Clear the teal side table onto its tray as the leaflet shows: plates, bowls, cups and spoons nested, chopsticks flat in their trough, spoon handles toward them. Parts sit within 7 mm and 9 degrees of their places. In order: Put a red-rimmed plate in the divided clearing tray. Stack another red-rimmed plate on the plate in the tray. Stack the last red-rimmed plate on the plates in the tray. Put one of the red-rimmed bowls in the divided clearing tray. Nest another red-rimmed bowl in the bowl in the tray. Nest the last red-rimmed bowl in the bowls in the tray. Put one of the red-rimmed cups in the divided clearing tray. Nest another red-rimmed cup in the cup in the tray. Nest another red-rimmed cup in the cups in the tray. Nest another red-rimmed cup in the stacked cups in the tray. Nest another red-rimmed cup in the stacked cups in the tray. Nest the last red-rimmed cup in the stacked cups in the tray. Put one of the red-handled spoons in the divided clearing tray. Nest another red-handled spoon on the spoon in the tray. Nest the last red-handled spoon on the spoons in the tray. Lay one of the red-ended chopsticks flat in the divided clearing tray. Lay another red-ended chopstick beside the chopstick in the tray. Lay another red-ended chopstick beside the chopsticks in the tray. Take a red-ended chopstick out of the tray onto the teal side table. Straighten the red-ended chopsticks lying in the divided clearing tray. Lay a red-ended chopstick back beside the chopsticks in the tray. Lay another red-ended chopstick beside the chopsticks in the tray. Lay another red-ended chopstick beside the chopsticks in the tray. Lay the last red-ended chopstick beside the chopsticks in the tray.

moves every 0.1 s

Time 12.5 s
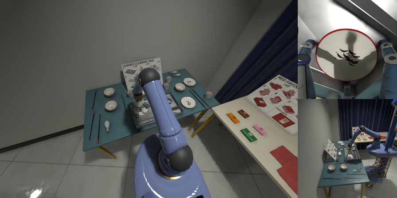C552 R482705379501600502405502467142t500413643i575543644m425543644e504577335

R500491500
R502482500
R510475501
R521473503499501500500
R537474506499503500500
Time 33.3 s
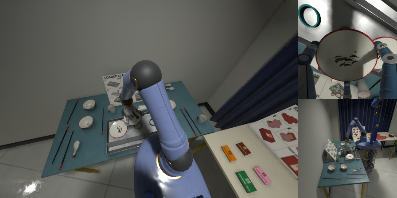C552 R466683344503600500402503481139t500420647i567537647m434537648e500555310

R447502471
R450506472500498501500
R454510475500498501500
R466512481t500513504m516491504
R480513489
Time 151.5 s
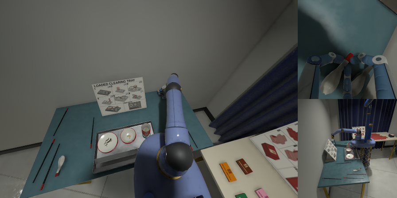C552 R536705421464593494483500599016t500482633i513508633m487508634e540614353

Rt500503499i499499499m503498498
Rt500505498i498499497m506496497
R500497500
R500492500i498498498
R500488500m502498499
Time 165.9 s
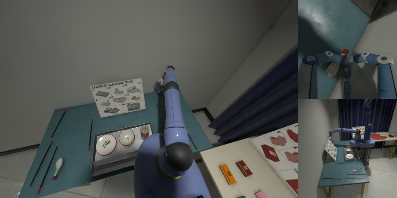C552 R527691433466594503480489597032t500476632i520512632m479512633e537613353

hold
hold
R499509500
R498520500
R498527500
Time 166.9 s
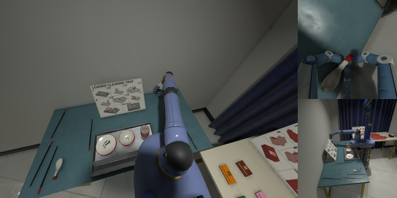C552 R527706433466594504480488597032t500476632i520512632m479512633e538624353

hold
Rt500503500i498499500m503499500
Rt500506500i496498500m504498500
Rm504498500
Rt500504500i496498500m504497500
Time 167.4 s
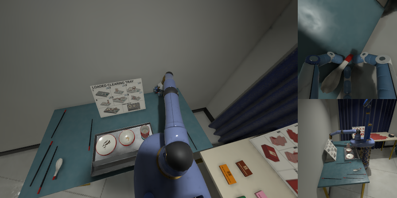C552 R527706433466594504480488597024t500481632i517510632m482510633e538624353

Rt500503500i496498500m504497500
Rt500503500i496498500m504497500
Rt500499500i496497500m505498500
Ri496497500m500500499
Ri496497500
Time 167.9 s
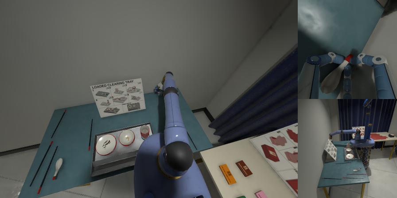C552 R527706433466594504480488597016t500482633i513508633m487508633e538624353

Rt500501499i500499499m501499499
Rt500504498i498499498m505497498
Ri499499498
R500499500
R500494500i499498499m502498499
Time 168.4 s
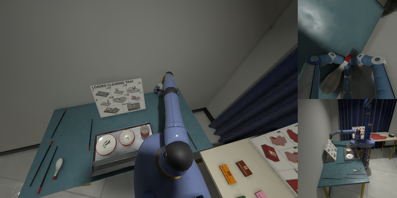C552 R527706433466594504480488597013t500482632i511507631m490507631e538624353

R500489500
R500487500
R500488499
R500492500
Rm501497499
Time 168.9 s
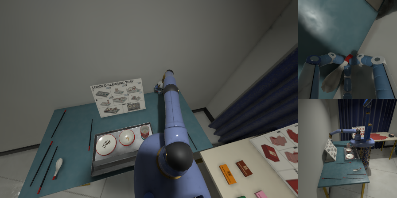C552 R527700433466594505480488597012t500482632i511507631m490507632e537619353

R501499500
hold
hold
R503491497
R508481494
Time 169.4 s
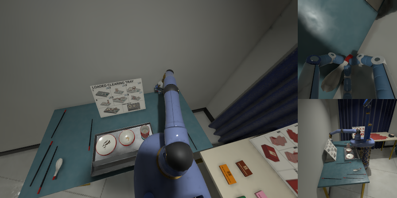C552 R527700433466594504480488597012t500482632i511507631m490507632e537616353

R518472484499500500500
R528470474498499500500
R536472467498499501500i500498500m501497499e508452488
R540476463497499501500
R543481461497498501500
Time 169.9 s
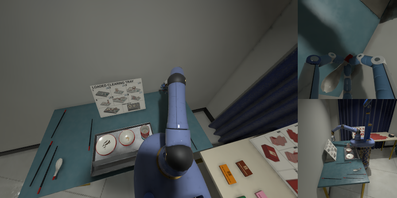C552 R540686421465594503479489597013t500482632i511506632m489507632e541592348

R544484460497498501500
R544487459496499501500
R544489459496498501500
R544491459497498501500
R545492459497498501500
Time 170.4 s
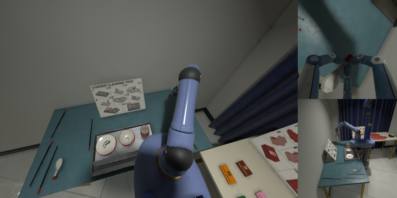C552 R565678398463593498476492597013t500482632i511506632m489506632e551579340

R545494459496499501500e520492490
R545495459496499501500e520495490
R545497459497498501500e522497490
R544498459497498501500e523499490
R542499461498499501500e522500490
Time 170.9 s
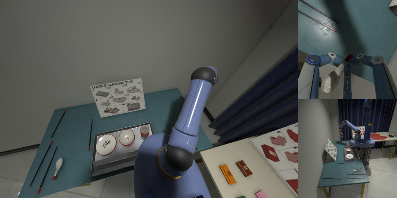C552 R589676377461592493474496596013t500482632i511506632m489506632e563576334

R538501465498499501500
R529504473
R518507482
R508506492
hold
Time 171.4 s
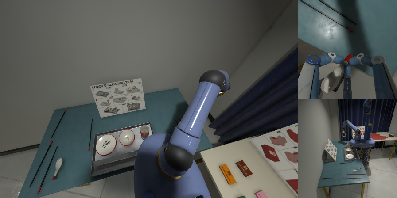C552 R602679364460591492473497596013t500482632i511506632m489506632e571577331

R500500500
hold
hold
B499502500
B498506500
B496510500
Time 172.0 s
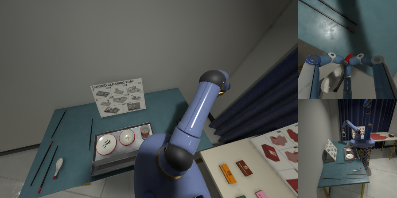C552 R602679364461591491473498596013t500482632i511506632m489506632e570577331

B494514500
B492519500
B491523500
B489526500
B487530499
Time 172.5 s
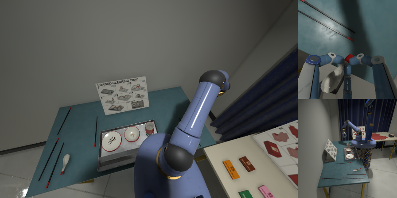C552 R602679364461592491473498596013t500482632i511506632m489506632e571577331

B486534499
B485537500
B483540500
B482542499
B481545499
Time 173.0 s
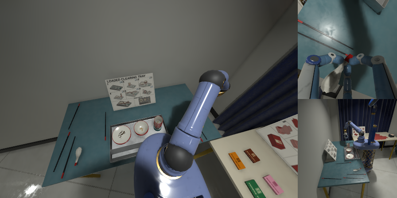C552 R602679364461592491473498596013t500482632i511506632m489506632e571577331

B480547500
B480548500
B480550500
B479551499
B478551499
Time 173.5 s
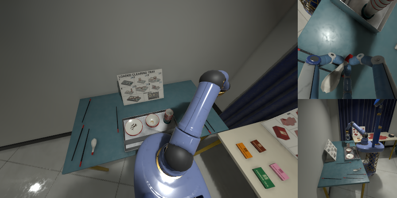C552 R602679364461592491473498596013t500482632i511506632m489506632e571577330

B478551500
R501500500 B478552500
B479551499
B479550499
B480549500
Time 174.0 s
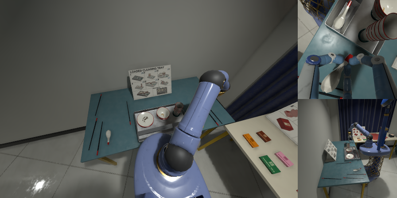C552 R602679364461592491473498596013t500482632i511506632m489506632e571577331

B480547500
B481545500
B482543499
B484540499
B484537500
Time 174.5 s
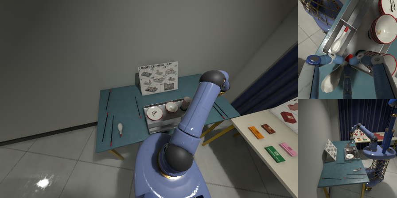C552 R602679364461592491473498596013t500482632i511506632m489506632e571577331

B486534500
B487530500
B489527500
B490523500
B492519499
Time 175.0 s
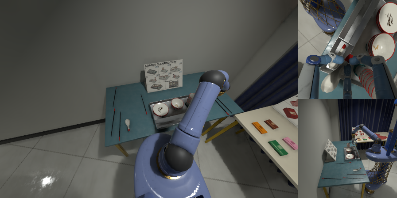C552 R602678364461592491473498596013t500482632i511506632m489506632e571577331

B494515499
B496511500
B497507500
hold
hold
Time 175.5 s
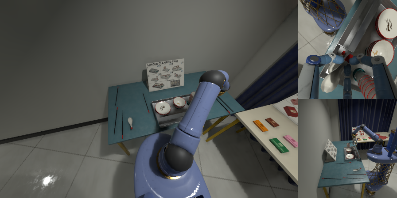C552 R602678364461592491473498596013t500482632i511506632m489506632e571577331

hold
hold
R500510502500500501500
R501522504
R502529504499499502500
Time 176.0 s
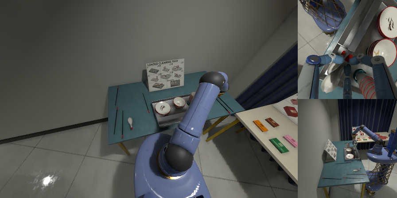C552 R602683365460591491473498596013t500482632i511506632m489506632e572581332

R501529502
R500529501500499501500
R500528500
R500524500
R500518500
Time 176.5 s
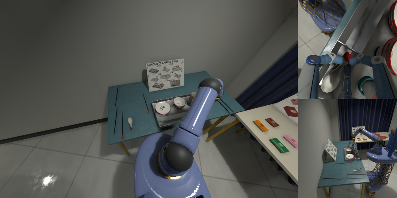C552 R602698366458590490472498596013t500482632i511506632m489506632e577591335

R500509500
R500503500t500502499m500498499
Rt500501500i500499500m500499500
Rt500499500i501500500m499500500
Rt500499500i501501500m499501500
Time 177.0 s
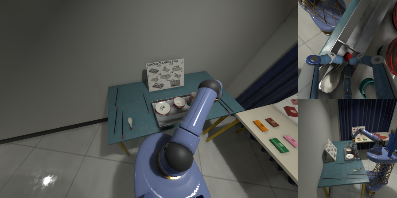C552 R602701366458590490472498596014t500481633i511506632m489507632e577593335

Rt500498499i502501500m498501500
Rt500498499i503502500m497501500
Rt500497500m497501500
Rt500499500i504502500m496502500
Rt500501500
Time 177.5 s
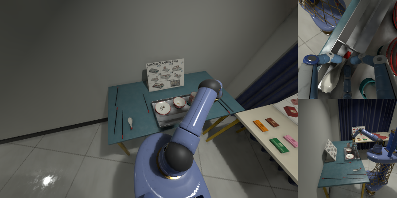C552 R602700366458590490472498596021t500478632i514509632m486508632e577593335

Rt500502500
Rm498502501
Rm498502501
hold
R500498500m497502501
R500491500
R499483500m498502501
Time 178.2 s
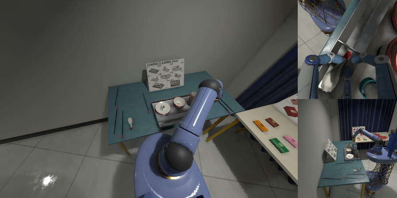C552 R602700366458590490472498596023t500480632i516510632m483510632e577592335

R494476500m500500501
R486473499500499500500t500497500i503502501m498501500
R470472498500494500500t500496501i504502501e474471499
R456473497500487500500t500496500
R445477497499482500500t500498500
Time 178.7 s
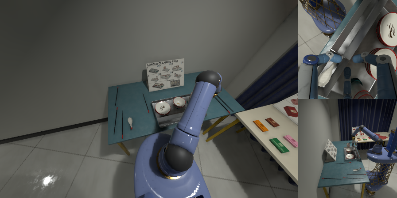C552 R591685365460591487464497593030t500477633i520511633m480511633e566578333

R442482496499479500500i501501500
R441486495499478500500
R440488494500478499500
R440491492500478499500
R439493491500478500500
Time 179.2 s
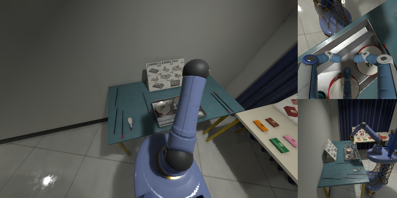C552 R563678362469592475434498575032t500476633i520512633m480512633e547564330

R440494491499479500500
R440495490500479499500e464488492
R440497489500479499500e464490492
R440498488500478500500e467493491
R441500487500478500500
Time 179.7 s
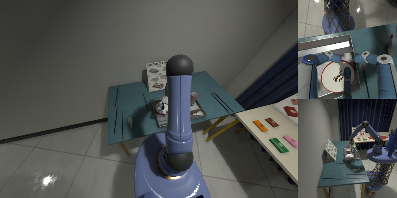C552 R528676355484592465408499540032t500476633i520512633m480512633e528557325

R441501487500479500500
R441503486501479500500
R441504485501479500500
R441506484501479500500
R442508483501479500500
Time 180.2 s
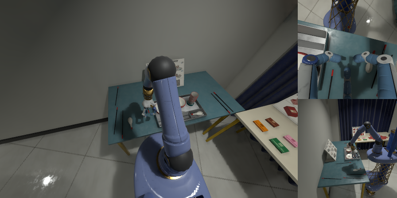C552 R497678347500593463400500502032t500476633i520512633m480512633e512557321

R443511482501479500500
R444514482501480501500
R448518483500484501500e465517498
R455522485500488501500
R469522489501494500500
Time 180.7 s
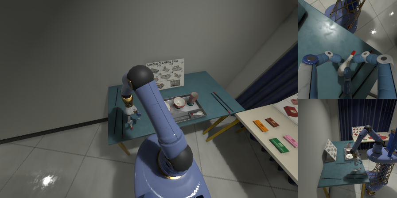C552 R470687337511593465405500469032t500476633i520512633m480512633e495565319

R484519494
R494511498
hold
R500500500500500501500
hold
